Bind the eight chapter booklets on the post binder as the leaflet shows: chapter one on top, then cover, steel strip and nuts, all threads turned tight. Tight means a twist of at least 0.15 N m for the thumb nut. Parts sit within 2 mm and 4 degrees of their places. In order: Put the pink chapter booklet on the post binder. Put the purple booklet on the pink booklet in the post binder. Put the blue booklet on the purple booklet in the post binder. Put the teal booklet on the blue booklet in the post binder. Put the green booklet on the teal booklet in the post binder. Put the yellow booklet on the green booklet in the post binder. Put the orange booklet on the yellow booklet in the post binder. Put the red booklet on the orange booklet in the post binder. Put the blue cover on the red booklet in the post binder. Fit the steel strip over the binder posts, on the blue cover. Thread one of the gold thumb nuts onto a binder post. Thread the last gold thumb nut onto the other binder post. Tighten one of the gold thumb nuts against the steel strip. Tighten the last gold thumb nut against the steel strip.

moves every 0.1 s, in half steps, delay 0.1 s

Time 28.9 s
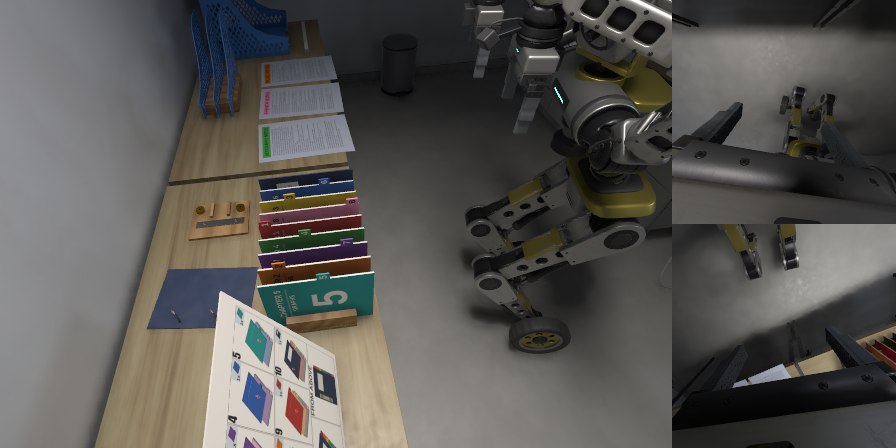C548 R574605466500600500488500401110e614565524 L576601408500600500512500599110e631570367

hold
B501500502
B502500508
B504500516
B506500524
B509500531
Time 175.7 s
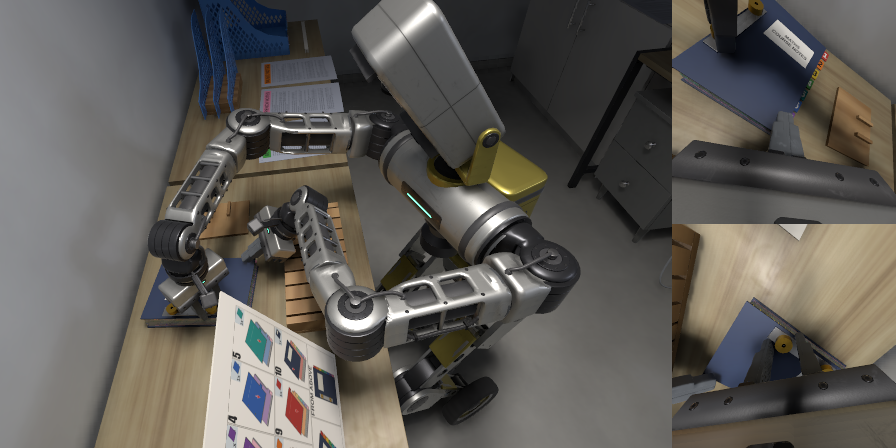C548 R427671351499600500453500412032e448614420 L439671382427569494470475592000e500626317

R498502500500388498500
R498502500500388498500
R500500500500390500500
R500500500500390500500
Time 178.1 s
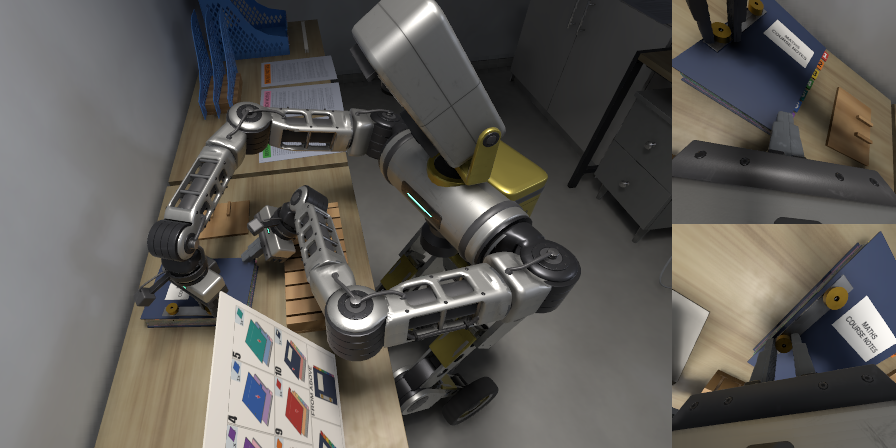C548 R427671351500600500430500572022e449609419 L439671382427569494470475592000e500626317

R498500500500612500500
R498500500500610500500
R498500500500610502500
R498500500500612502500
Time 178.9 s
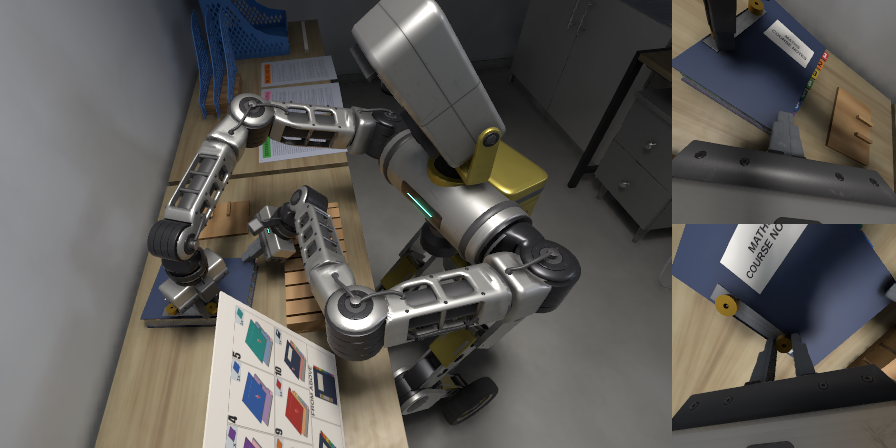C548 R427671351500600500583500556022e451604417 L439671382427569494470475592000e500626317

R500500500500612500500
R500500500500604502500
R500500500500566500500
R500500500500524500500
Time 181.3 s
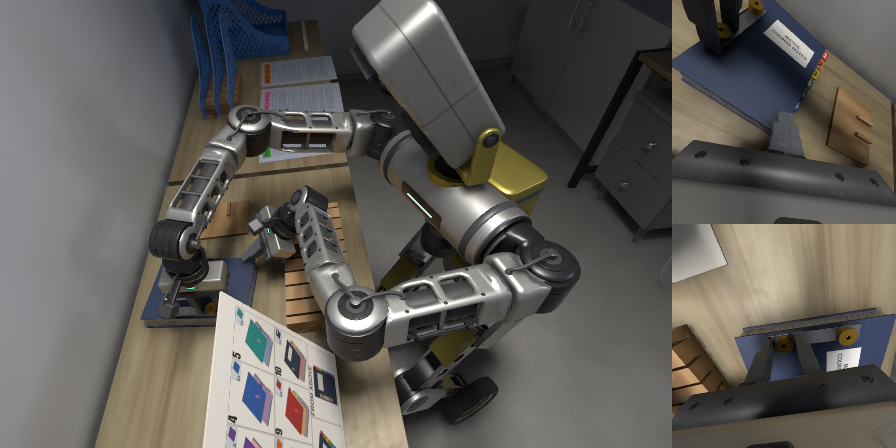C548 R427671350499600500403499474031e448612419 L439671382427569495470475592000e500626317

R498500502500390498500
R500500500500388500500
R500502500500388500500
R500502500502390500500e500502498
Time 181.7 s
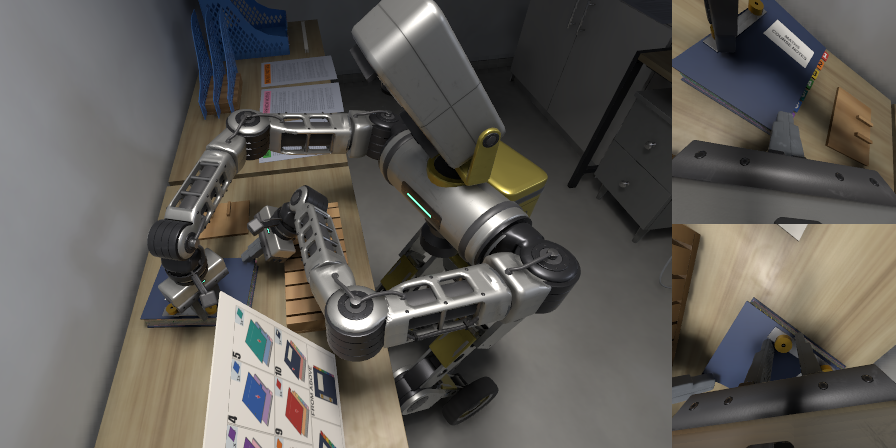C548 R427671351500600500454500411031e448615420 L439671382427569494470475592000e500626317

R500500500500390500500
R500500500500388500500
R498500500500388500500
R498500500502390500500
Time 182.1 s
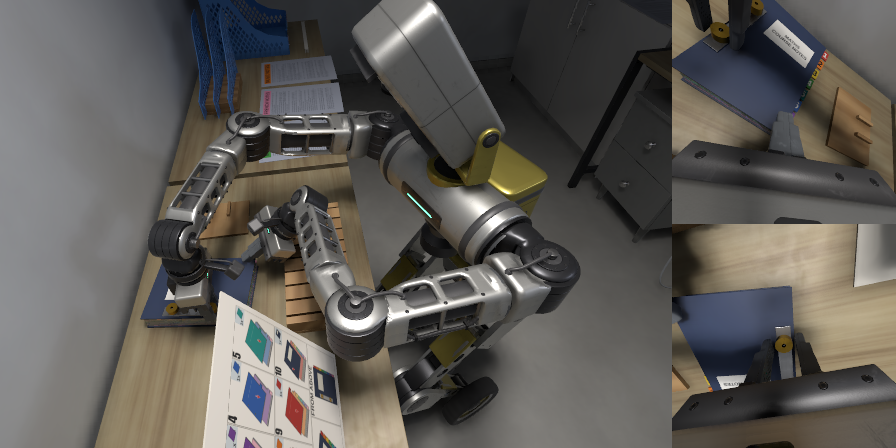C548 R427671351499600500534500406031e448616420 L439671382427569494470475592000e500626317

R500500500502390500500
R500502500500404500469
R500502500500480500500
R500500500500562500500e502490500
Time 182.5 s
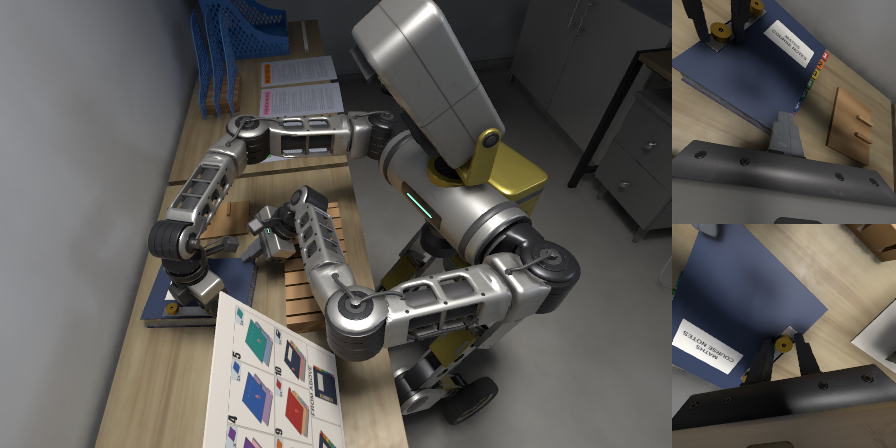C548 R427671350499600500573501431022e447617420 L439671382427569494470475592000e500626317

R500500500500604500500
R500500500500612500500
R500500500500610500500
R500500500498610500500
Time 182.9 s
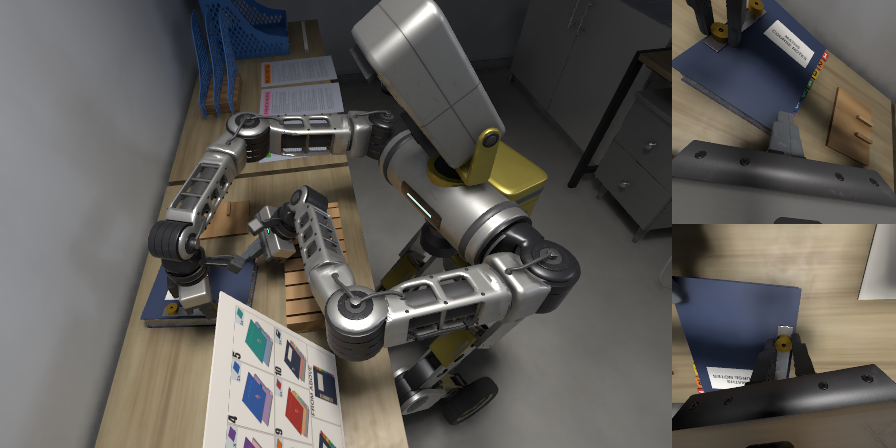C548 R427671351499600500500500400022e448616420 L439671382427569494470475592000e500626317

R500500500498612500500
R500500500500612500500e502488498
R500500500500612500500
R500500498500612500500
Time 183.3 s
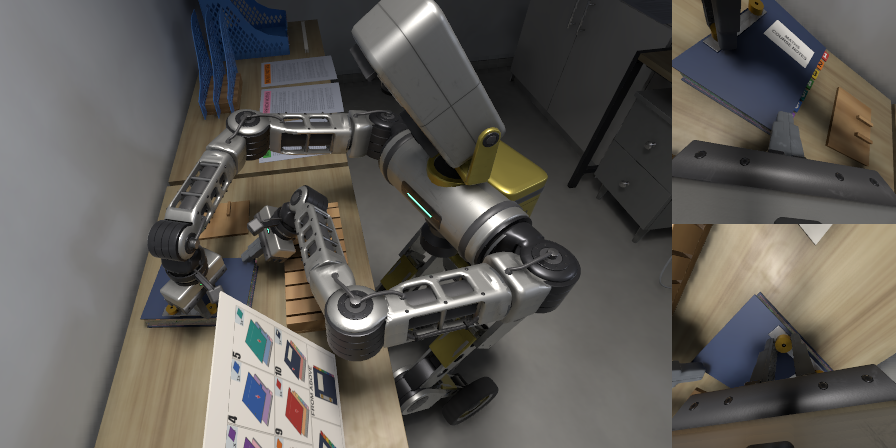C548 R427671351500600500434500425022e448614420 L439671382427569494470475592000e500626317

R500500498500610500500
R500500498498610500500
R500500498498612502500
R498500498500612502500e505484497
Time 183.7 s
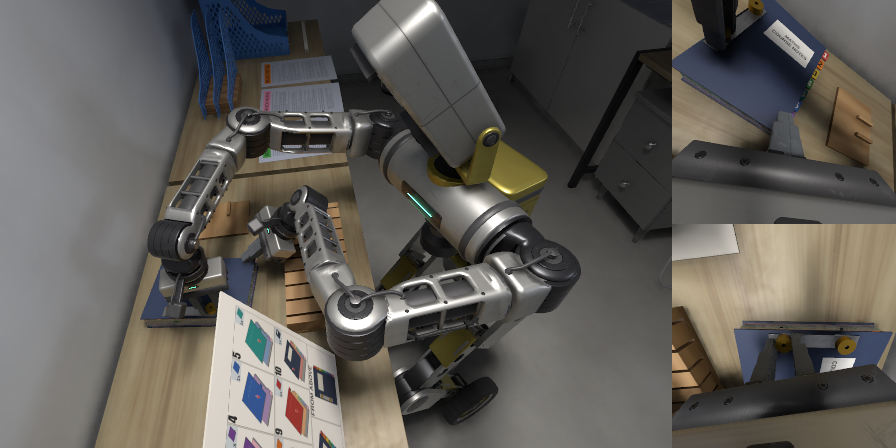C548 R427671351500600500400500497022e448612420 L439671382427569494470475592000e500626317

R498500498500612500500
R498500498500612500500
R498500500500610502500
R498500500500610502500
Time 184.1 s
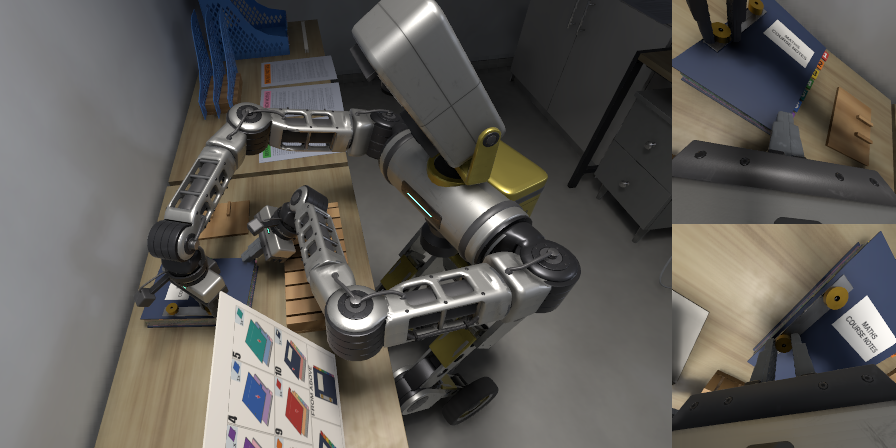C548 R427671351500600501437499578022e449610419 L439671382427569494470475592000e500626317

R498500500500612502500
R498500500500612502500e507482497
R498500500500612500500
R498500500500612500500
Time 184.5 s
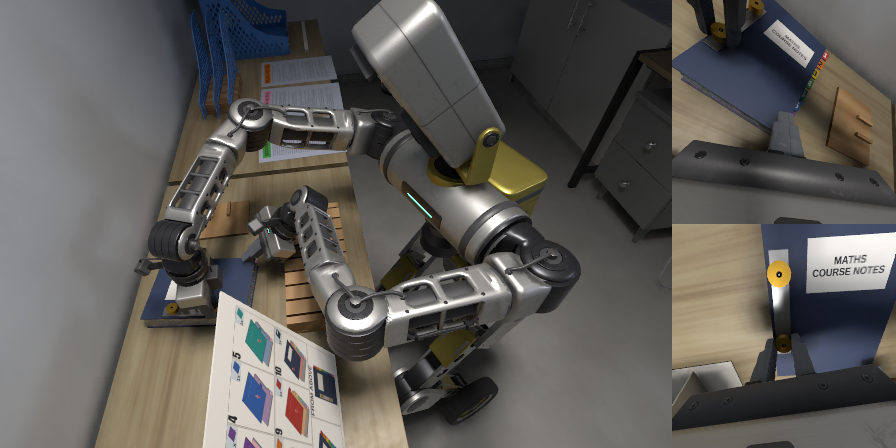C548 R427671351500600500504500600022e450607418 L439671382427569494470475592000e500626317

R498500500500612502500
R498500500500612502500
R498500500500612500500
R498500500500612500500
